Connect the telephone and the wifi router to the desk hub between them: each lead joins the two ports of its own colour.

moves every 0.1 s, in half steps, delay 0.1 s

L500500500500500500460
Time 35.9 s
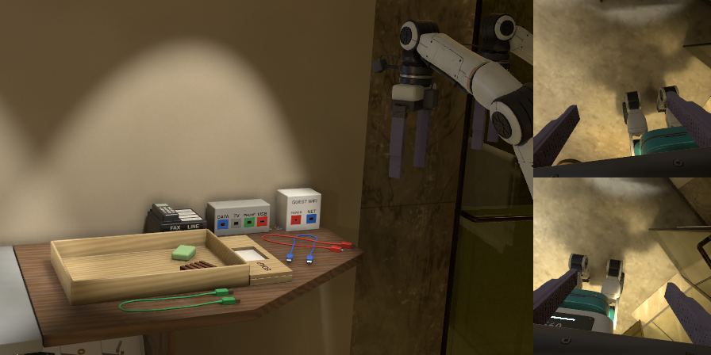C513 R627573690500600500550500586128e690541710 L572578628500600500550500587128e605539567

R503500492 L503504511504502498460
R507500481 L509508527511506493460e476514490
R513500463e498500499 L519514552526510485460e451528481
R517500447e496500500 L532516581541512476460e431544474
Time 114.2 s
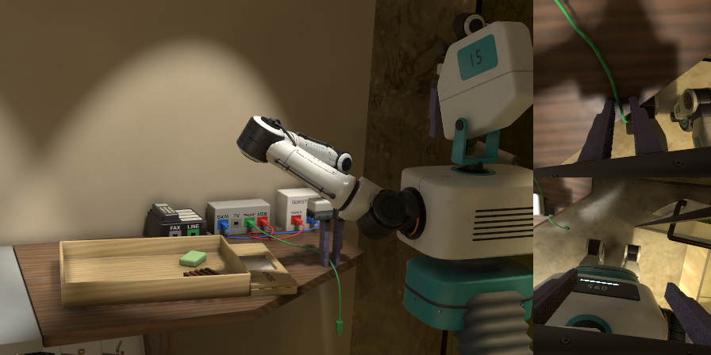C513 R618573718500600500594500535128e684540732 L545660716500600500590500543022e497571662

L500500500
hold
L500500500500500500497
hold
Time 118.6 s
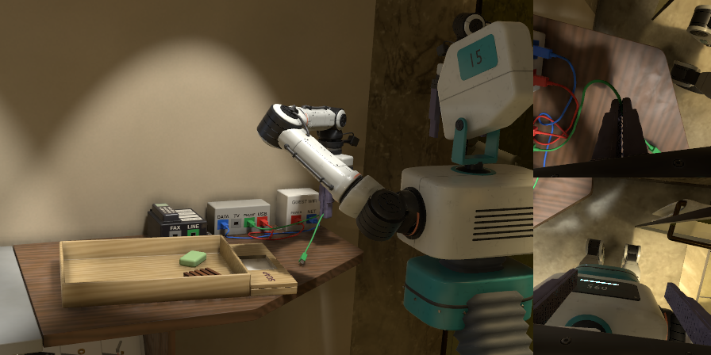C513 R618573718500600500594500535128e684540732 L545642754500600500572500430003e508568689

L521560520e502532534
L517558515e495540530
L514550511e491542525
L509536508e493536519
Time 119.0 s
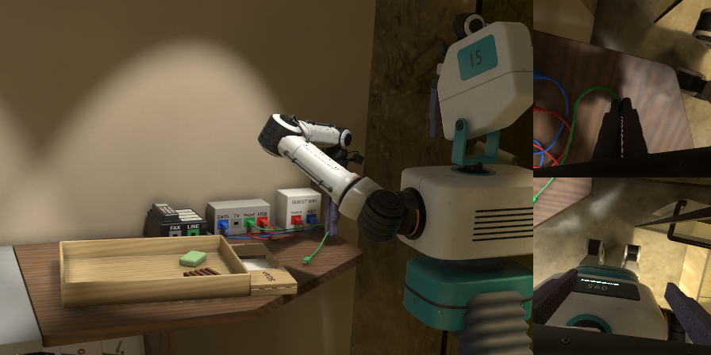C513 R618573718500600500594500535128e684540732 L549654758500600500572500430003e508576696

L504522505e496520510
Le498510503
hold
L500500500
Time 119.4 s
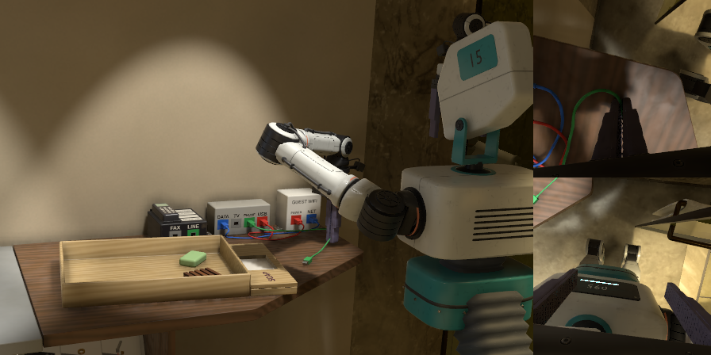C513 R618573718500600500594500535128e684540732 L549657758500600500572500430003e507579697

hold
L500500500500500500524
hold
hold
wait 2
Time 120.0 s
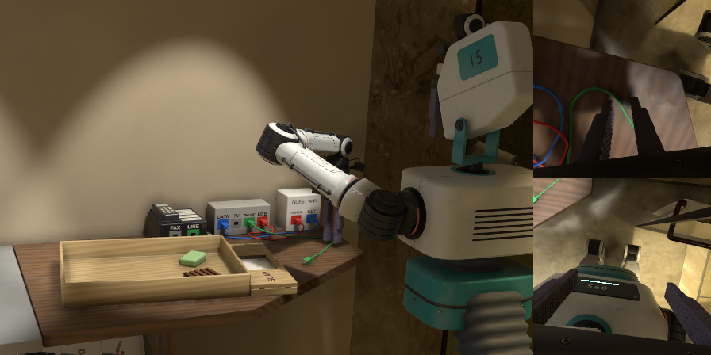C513 R618573718500600500594500535128e684540732 L549657758500600500572500430027e507579697

hold
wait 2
L500484500500494500500
L498468499500484500500
L497456493500464500500
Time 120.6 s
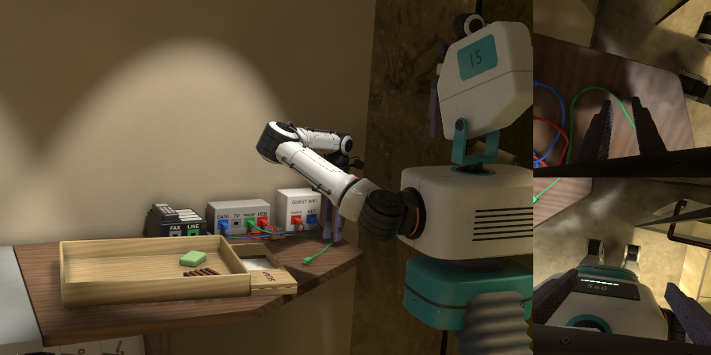C513 R618573718500600500594500535128e684540732 L549654758500600500576500434027e507577696

L494454487500442500500e499478483
L490468478498426499500e493482477
L486486470498414499500e492482471
L484494469500408500500e492482467
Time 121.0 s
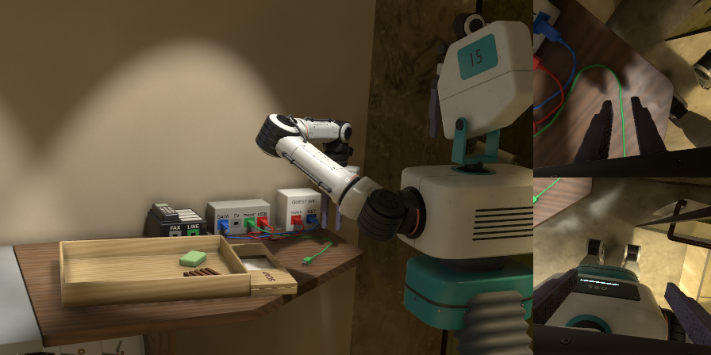C513 R618573718500600500594500535128e684540733 L547647754500600500599500483027e506573691

L484496469500408500500e492484467
L485496467498408499500e492484467
L485496467498408499500e492484467
L487496468500408500500e494484468
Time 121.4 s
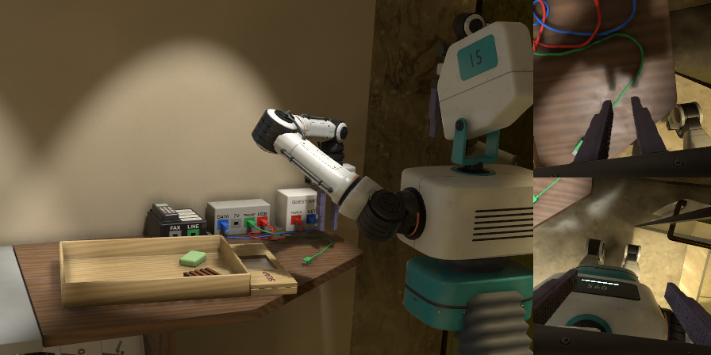C513 R618573718500600500594500535128e684540732 L544646747501600500585499552027e504569683

L484496469500408500500e495486466
L484496469500410500500e496486465
L484496469500410500500e498486466
L485496467498408499500e498486466
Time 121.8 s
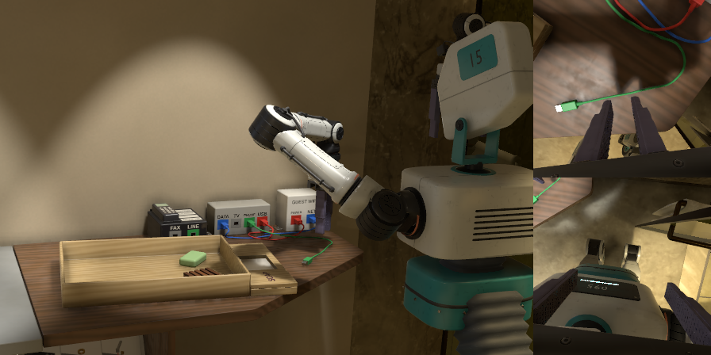C513 R618573718500600500594500535128e684540733 L540645740500600501532499595027e503566675

L485496467498408499500e499486464
L484496469500408500500e501488465
L486496470500408500500e501488465
L485498467500408500500e502488463
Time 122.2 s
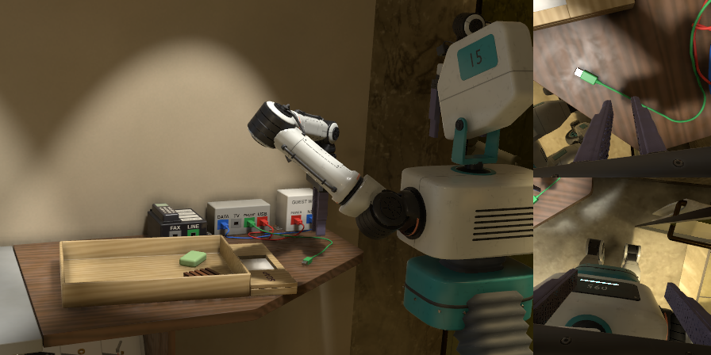C513 R618573718500600500594500535128e684540733 L537644732501600501462499592027e503563666

L483500466499412502500e502490463
L484508464497430501500
L484516464498448499500e512482462
L483520466500460500500e539450463
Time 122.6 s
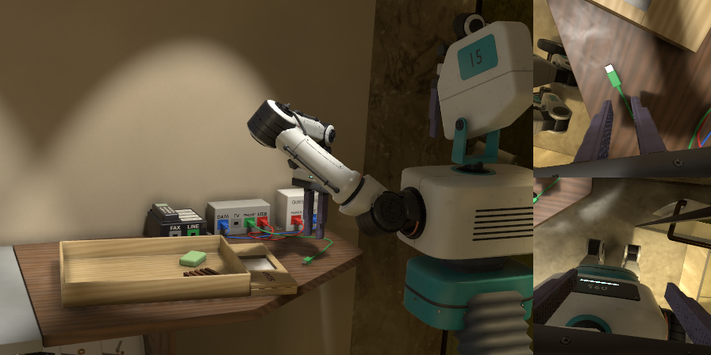C513 R618573718500600500594500535128e684540733 L533646725501600500419500558027e504560658

L485518472500474500500e545448474
L489512479500486500500e531468484
L494506491499494502500
L499502497
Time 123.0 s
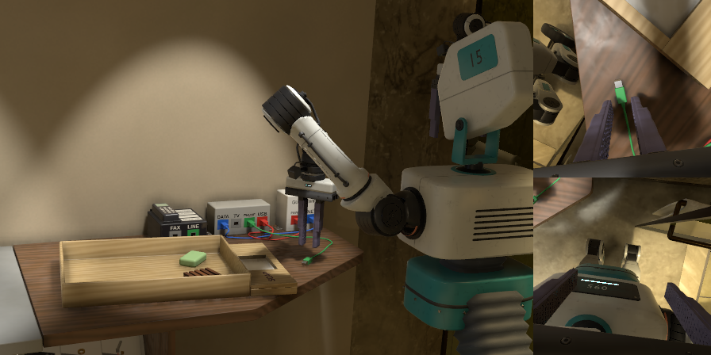C513 R618573718500600500594500535128e684540733 L531649720500600500411500547027e510553653

L502500501500500500500
L500500500
hold
L500506500
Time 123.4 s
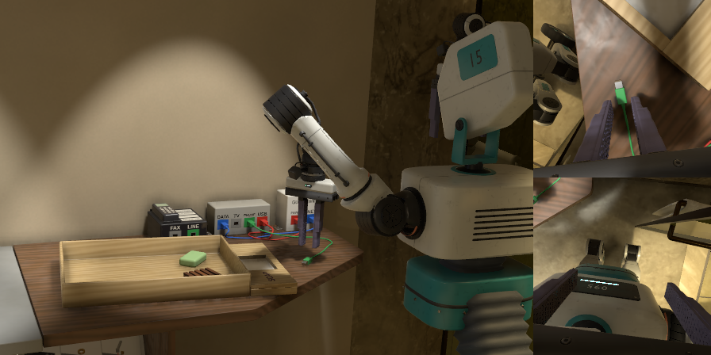C513 R618573718500600500594500535128e684540732 L531649720500600500411500546027e510553653

L500520500500496500500e516484512
L501534498500492500500e528474522
L501536498500494500500e526478526
L500534500500496500500e519486523
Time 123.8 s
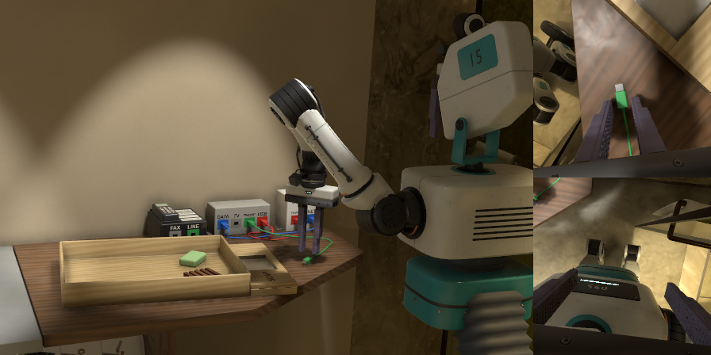C513 R619573718500600500594500535128e684540732 L531655720500600500410500543027e515549658

L500530500e512492522
L500522500500498500473e507496516
hold
L500502500
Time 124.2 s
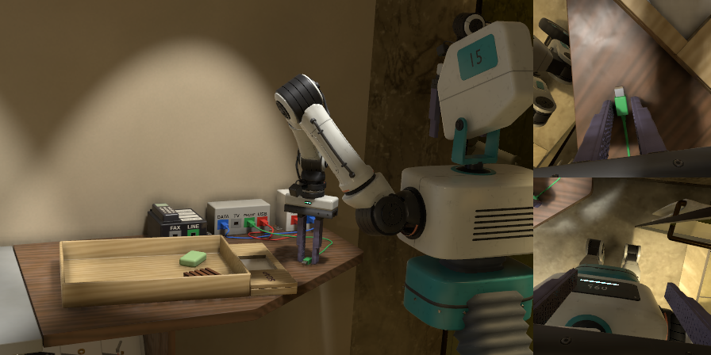C513 R618573718500600500594500535128e684540732 L531660720500600500409500542024e517548661

hold
hold
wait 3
L497486501500506500500e488508485
L492468502500512500500e474520470
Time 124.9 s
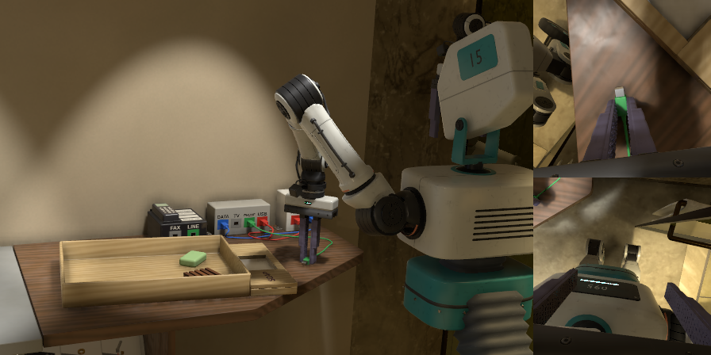C513 R618573718500600500594500535128e684540732 L531659720500600500409500542014e515548660

L481450505500522500500e462532460
L466442505500534500500e462536460
L443452509500552500500e464538471
L421470514499568502500e463542484
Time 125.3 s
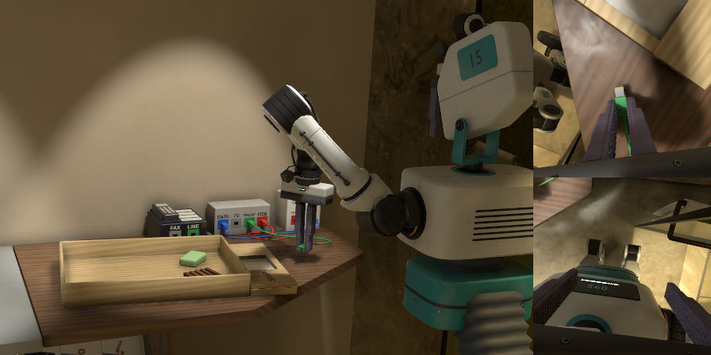C513 R618573718500600500594500535128e684540732 L525648721500600501421500561014e507556651

L410482517499574502500
L407488517499578502500
L407490517499580502500
L407490517501580503500
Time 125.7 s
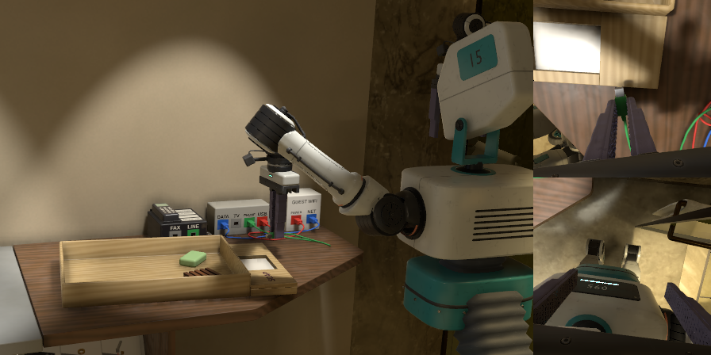C513 R618573718500600500594500535128e684540732 L505644725501600500467500594014e500566651

L407488517502578501500
L407488517502578501500
L407488517501580503500
L407488517501580503500
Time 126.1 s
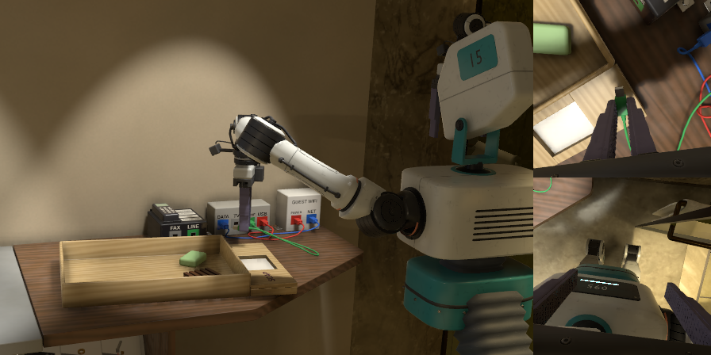C513 R618573718500600500594500535128e684540732 L484642728501600500527499596015e496571655

L407488517499578502500
L412492516501576503500
L427506516501568503500
L445522513501556503500
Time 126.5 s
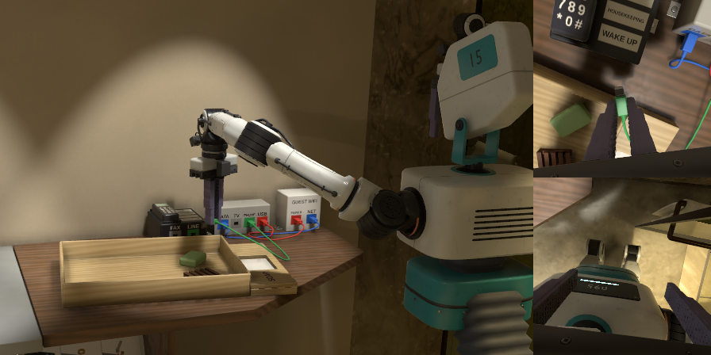C513 R618573718500600500594500535128e684540732 L464640732501600500575499566015e495575665

L468542510501540503500
L487552506501526503500
L495546504502516501500
L501534503500510500500
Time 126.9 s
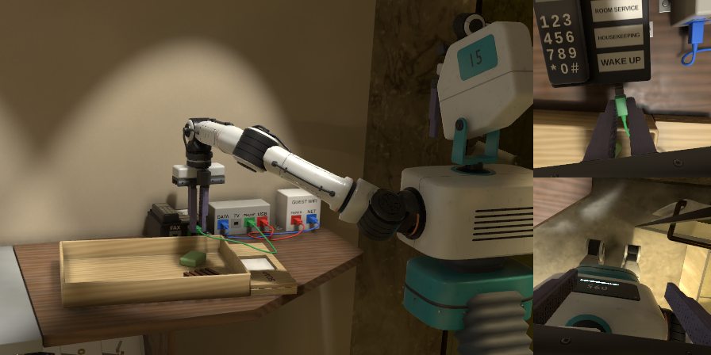C513 R618573718500600500594500535128e684540732 L458649733500600500590500543015e494579668

L502520501500506500500
hold
L500500500
hold
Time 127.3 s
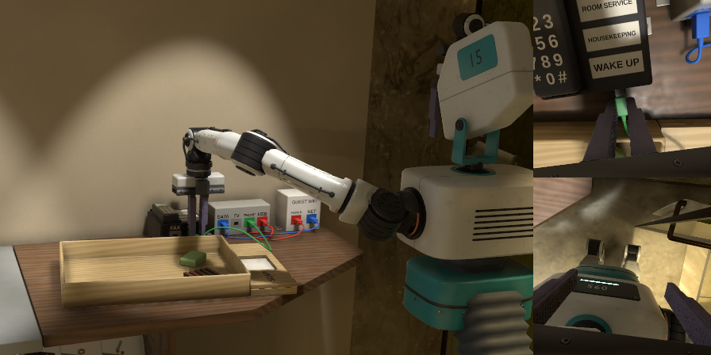C513 R618573718500600500594500535128e684540732 L458652734500600500592500539015e494580668

L499500502
L499500506
L497500512502498501500
L495500516
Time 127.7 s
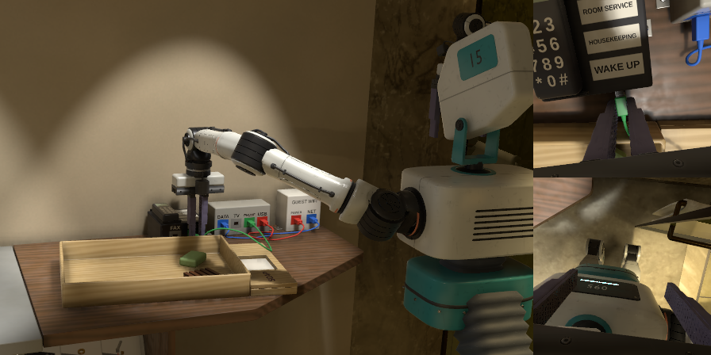C513 R618573718500600500594500535128e684540732 L458652735500600500592500540015e494580669

L493500515503500502500
L492500516
L490500520503500502500
L490502524505500503500
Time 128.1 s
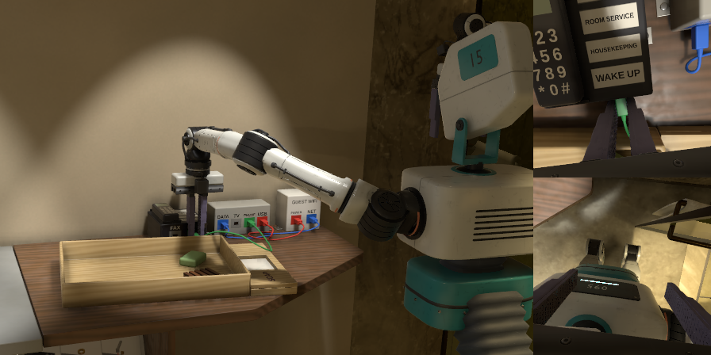C513 R619573718500600500594500535128e684540732 L457652737500600500592500540015e494581672

L489502526508500503500
L489502521
hold
L494500513503500502500
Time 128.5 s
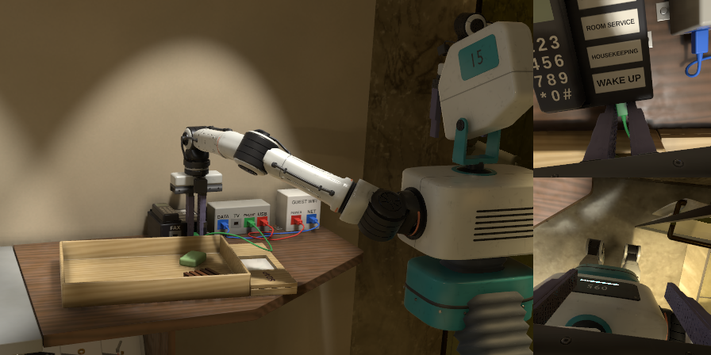C513 R619573717500600500594500535128e684540732 L456652738500600501592499540014e495581674

L497500505501500503500
L500500500499500502500
L501500498
hold
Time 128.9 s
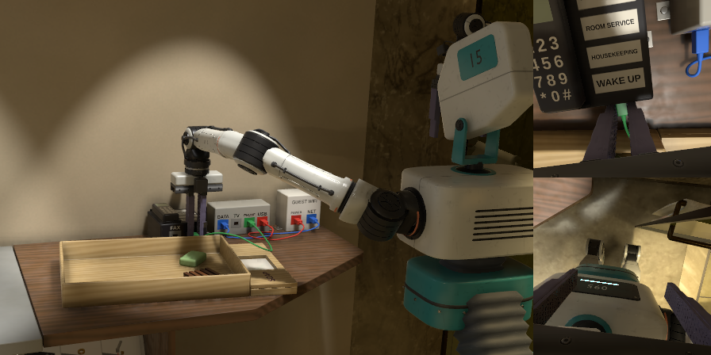C513 R618573718500600500594500535128e684540732 L456652738500600500592500540014e495581673

hold
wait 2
L501500498499500497512
hold
L501500498500500500500
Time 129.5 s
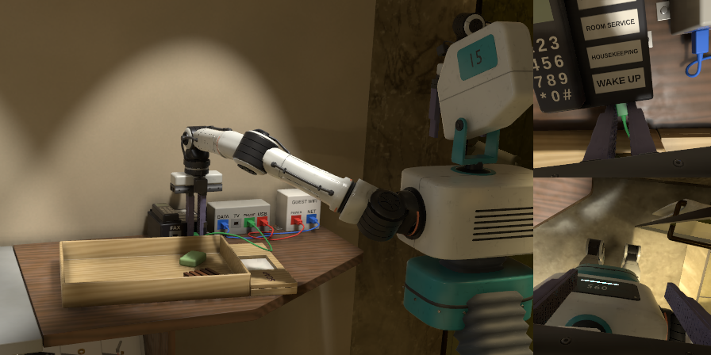C513 R618573718500600500594500535128e684540732 L456652738501600500592500540014e495581674

hold
hold
hold
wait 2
L500486496
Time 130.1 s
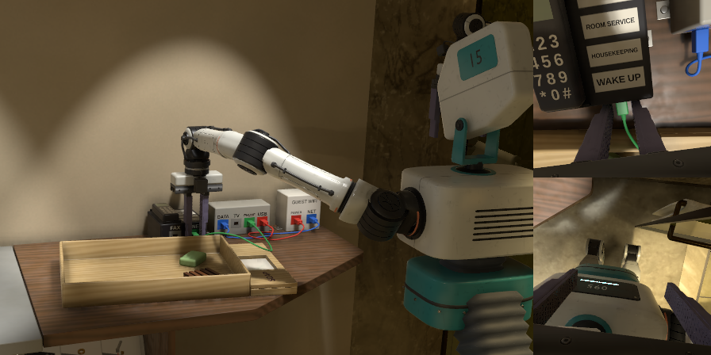C513 R618573718500600500594500535128e684540732 L456652738500600500592500540026e495581673

L503472492
L504456486
L504446474
L510458450
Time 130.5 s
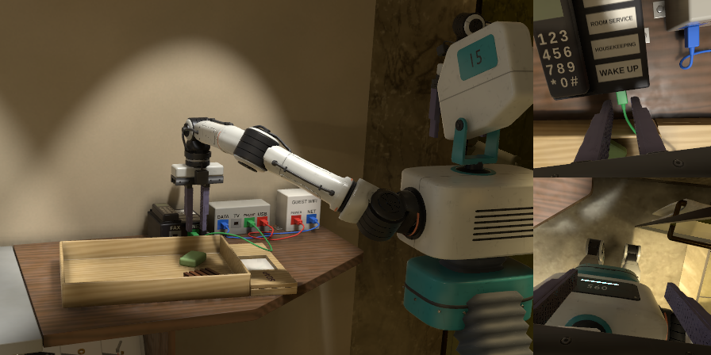C513 R618573718500600500594500535128e684540732 L457643734500600500592500540026e495577669

L513478430e493490420
L514496429
L513510437
L508530458
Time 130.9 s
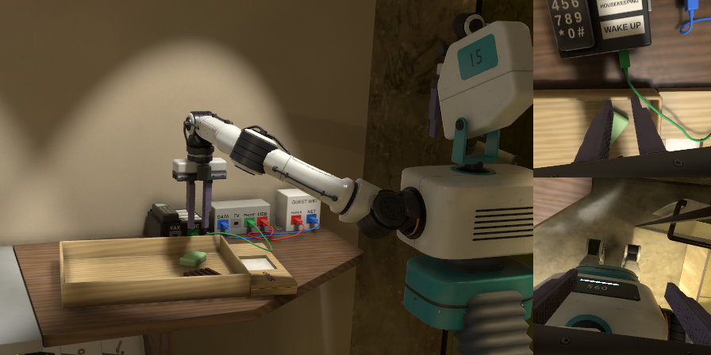C513 R618573718500600500594500535128e684540733 L460641719500600501592500540026e493578652

L504544479
L501542491
L498530499
L493516507
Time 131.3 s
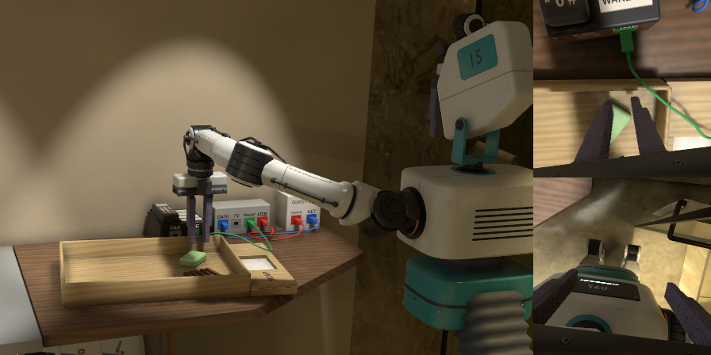C513 R618573718500600500594500535128e684540733 L460650717500600500592500540026e492582648

L489504514
L487498520
L487500520
L486500522
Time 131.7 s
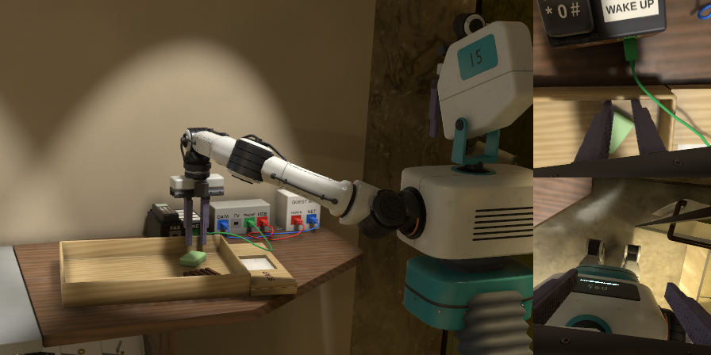C513 R619573718500600500594500535128e684540733 L458650720500600500592500540026e492581654

L488500519
L492500514
hold
hold
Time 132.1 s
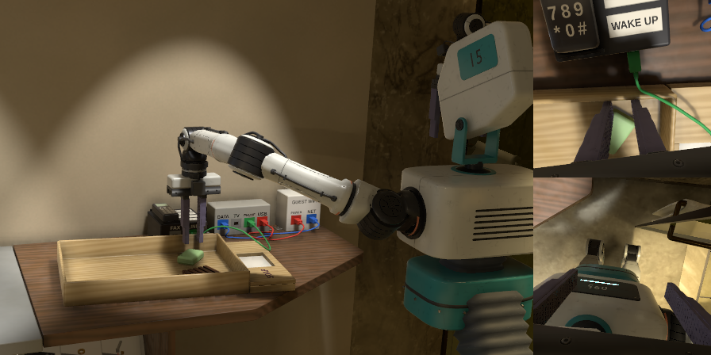C513 R618573718500600500594500535128e684540733 L456650722500600500592500540026e492580657

hold
L501486498
L503470495
L508454484
L512442472
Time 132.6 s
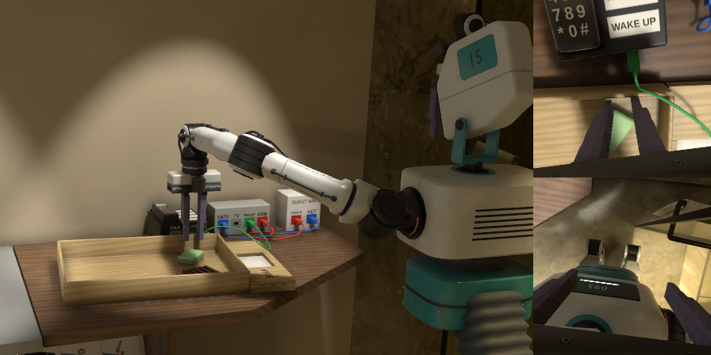C513 R618573718500600500594500535128e684540733 L457646722500600500592500540026e493579655

L519434458
L524430447500500500540
L524430442500500500540
L523432444498500499540
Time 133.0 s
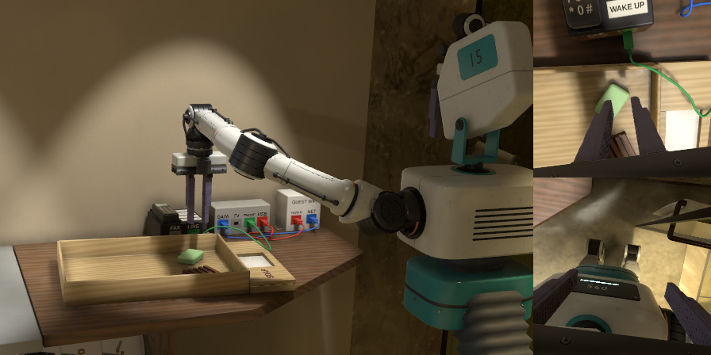C513 R618573718500600500594500535128e684540733 L461631712500600501592500540026e494578643

L521438452498500499540e513486468
L518446459498500499540e519472474
L515458469498500499540e519468481
L510474480498500499540e516474489
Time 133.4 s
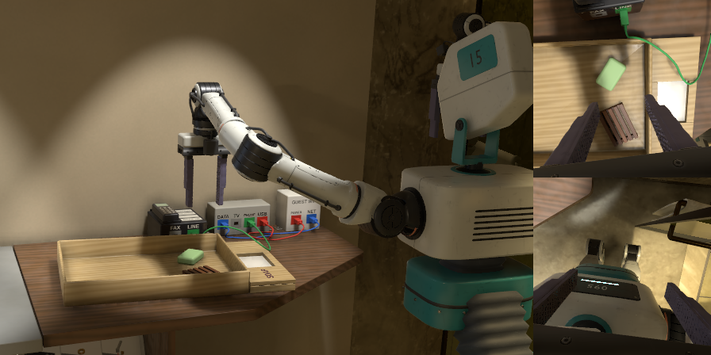C513 R618573718500600500594500535128e684540733 L465618702500600501592500540066e497574637

L504488490498500499540e509484496
L499496497498500499540
L500500500500500500527
hold
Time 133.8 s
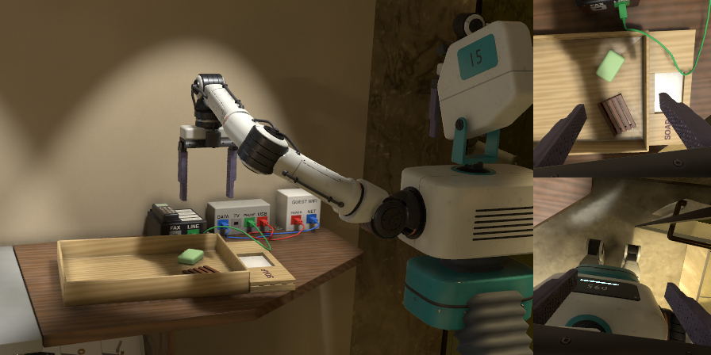C513 R618573718500600500594500535128e684540733 L466615700500600500592500540106e498572636

hold
hold
hold
hold
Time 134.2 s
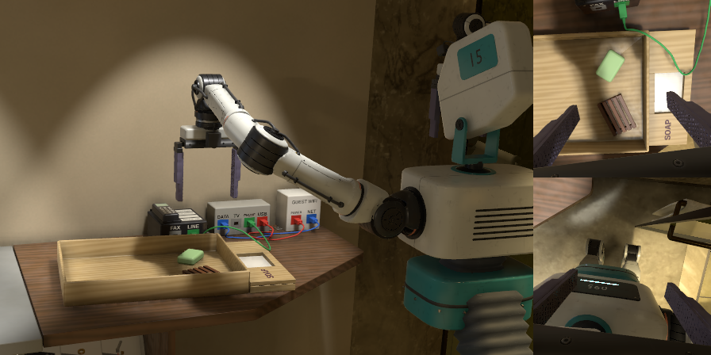C513 R618573718500600500594500535128e684540733 L466615700500600501592500540128e498572636

hold
hold
hold
hold
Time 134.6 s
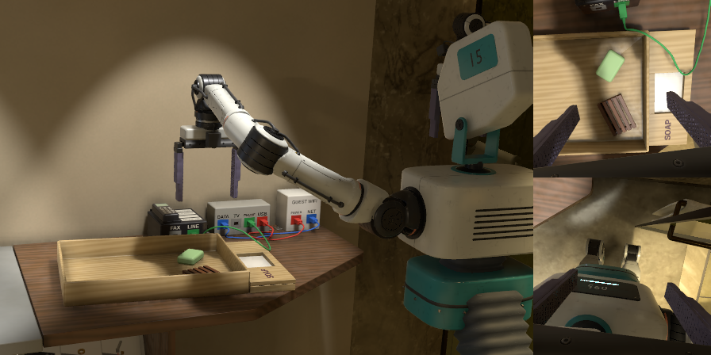C513 R618573718500600500594500535128e684540733 L466615700500600501592500540128e498572636

hold
hold
hold
hold
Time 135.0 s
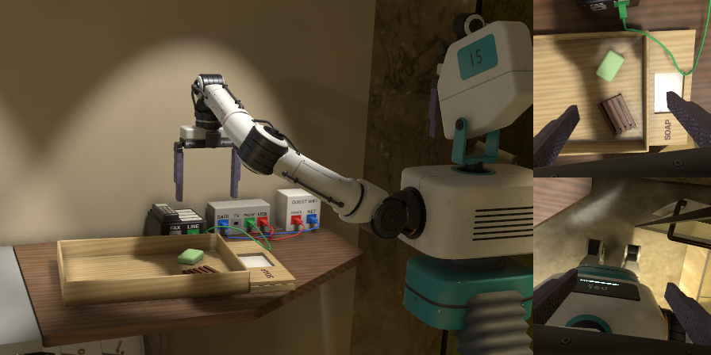C513 R618573718500600500594500535128e684540733 L466615700500600501592500540128e498572636

done
